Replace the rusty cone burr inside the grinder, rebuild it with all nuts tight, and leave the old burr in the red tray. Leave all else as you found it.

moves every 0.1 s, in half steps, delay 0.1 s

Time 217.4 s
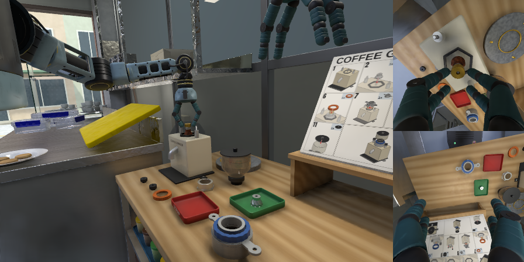C511 R543485347500600500463500593112t519434631i519566631m481566631r481434631e508453283 L487531459498600493595500469030t518523631i519477631m481477631r481523631e415482440

L481498509500640500500
L486498512500640500500
L488498514500640500500
L493498517500640502500
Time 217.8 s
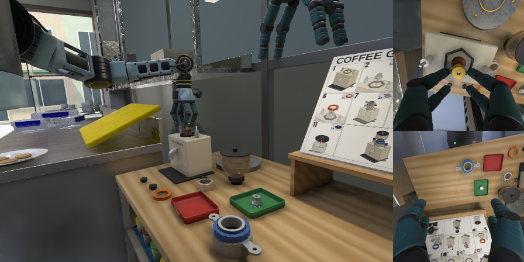C511 R543485347500600500463500593112t519434631i519566631m481566631r481434631e508453283 L485532461493600496548500413030t518523631i519477631m481477631r481523631e415480440

L495496519502640500500
L501498518502640500500
L505498515500632500500
L504498510500592502500
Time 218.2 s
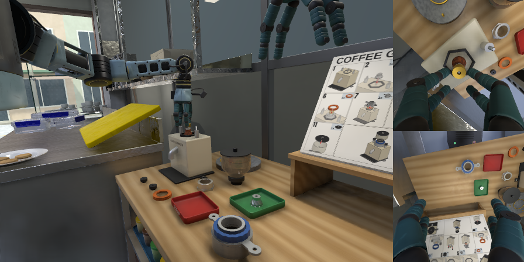C511 R543485347500600500463500593112t519434631i519566631m481566631r481434631e508453283 L485531465493600504457500410030t518523631i519477631m481477631r481523631e415479441

hold
L500498498500514500500
hold
hold
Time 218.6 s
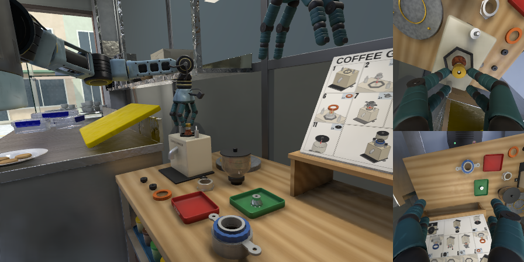C511 R543485347500600500463500593112t519434631i519566631m481566631r481434631e508453283 L485531466493600505440500420030t518523631i519477631m481477631r481523631e415479441

L497498496502498500500t500495500i500505500m500505500r500495500
L497498496502496500500
L497498496500490500500t500495500i500505500r500495500
L497498494500484500500t500496500i500504500m500505500r500495500
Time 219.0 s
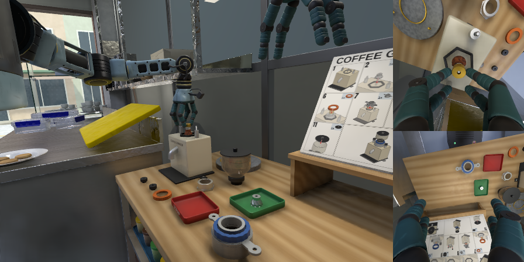C511 R543485347500600500463500593112t519434631i519566631m481566631r481434631e508453283 L485531466493600505442500419022t518519631i519481631m481481631r481519631e415479441

L497498492500466500500t500496498i500506498m500505498r500494498
L494498491500446500500t500490496i500514494m500514494r500486494
L495498485500414498500t500485493i500523489m500520490r500479490
L495498481500386498500m500518492
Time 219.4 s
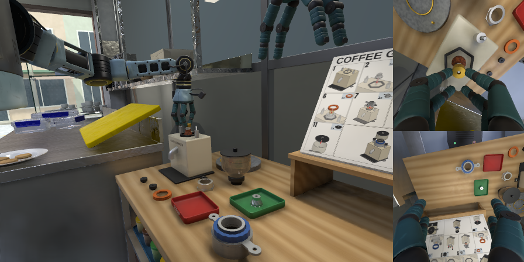C511 R543485347500600500463500593112t519434631i519566631m481566631r481434631e508453283 L484532464492600503468500405018t518517630i519483630m481493627r481507627e415479441

L498496478500370500500t500484494i500523490r500488494
L502496477500364500500
L507496479500362500500
L511496480500362500500
